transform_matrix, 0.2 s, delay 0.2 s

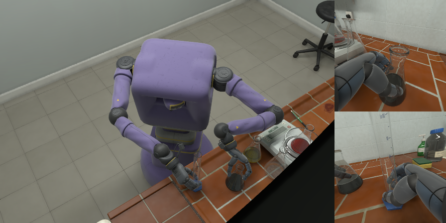R 639 203 40, -11 77 -63, 95 26 15, 23, tips 16 22 105, 26 60 106, 7 60 106. L 595 373 68, 70 -3 -71, -4 -100 0, 49, tips 19 -5 106, 26 -69 106, 7 -69 106. Camera 1330 244 1291, -64 -15 -75, -20 98 -3
right matrix: -0.276 0.954 -0.113 0.639 0.580 0.259 0.772 0.203 0.766 0.147 -0.626 0.040; gripper: 0.023; thumb: 0.016 0.022 0.105; index: 0.026 0.060 0.106; middle: 0.007 0.060 0.106
left matrix: 0.709 -0.043 0.704 0.595 -0.031 -0.999 -0.029 0.373 0.705 -0.002 -0.709 0.068; gripper: 0.049; thumb: 0.019 -0.005 0.106; index: 0.026 -0.069 0.106; middle: 0.007 -0.069 0.106

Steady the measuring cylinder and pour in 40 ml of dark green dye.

right matrix: -0.325 0.943 -0.070 0.635 0.582 0.258 0.771 0.204 0.746 0.210 -0.632 0.037; gripper: 0.005; thumb: 0.016 0.037 0.100; index: 0.026 0.047 0.102; middle: 0.007 0.053 0.104
left matrix: 0.709 -0.041 0.704 0.595 -0.030 -0.999 -0.029 0.374 0.704 0.000 -0.710 0.067; gripper: 0.033; thumb: 0.020 -0.048 0.095; index: 0.026 -0.041 0.095; middle: 0.007 -0.053 0.102
